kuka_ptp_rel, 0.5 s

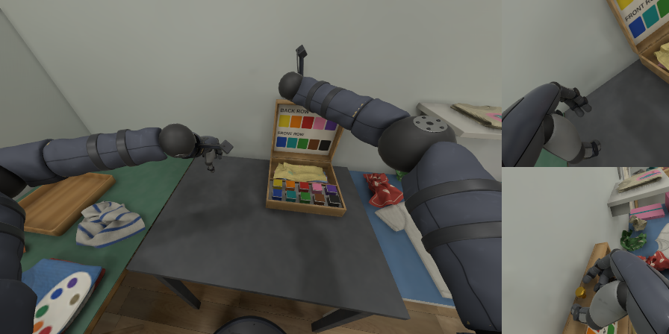R joints 100 7 -98 47 -143 86 -25, 812 -176 1131, 85 -5 -53, -6 -100 0, 22, tips 15 21 124, 15 73 125, 6 44 74, -10 40 66, -22 39 60. L joints 95 52 -92 119 49 -71 72, 564 170 993, 17 -1 -98, -98 6 -17, 45, tips 15 -17 124, 24 -76 125, 6 -77 126, -10 -40 66, -21 -39 60. Torso joints 651. Base. Head 5 42. Camera 133 8 1370, 74 7 -67, 9 -100 0

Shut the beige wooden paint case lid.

R: PTP_REL {A1 -0.11, A2 0.10, A3 -0.07, A4 0.30, A5 -0.06, A6 0.08, A7 0.24}
R: GRIP(11.1)
R: SET_thumb({thumb_x 1.3, thumb_y 9.4, thumb_z -1.0})
R: SET_index({index_x 1.0, index_y -9.3, index_z -1.0})
R: SET_middle({middle_x 0.1, middle_y -0.3, middle_z -1.9})
R: SET_ring({ring_x 0.0, ring_y 1.0, ring_z -1.1})
R: SET_little({little_x 0.6, little_y 1.1, little_z -1.3})
L: GRIP(44.9)
